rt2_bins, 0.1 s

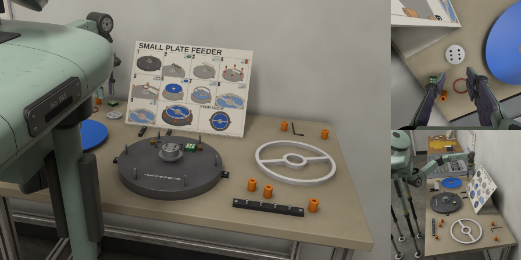R 819 107 90, -1 -1 -100, -88 47 1, 45. Base. Camera -379 -414 589, 88 13 -45, 17 -98 4

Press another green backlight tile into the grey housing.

0 146 130 127 128 127 125 159 128 128 128
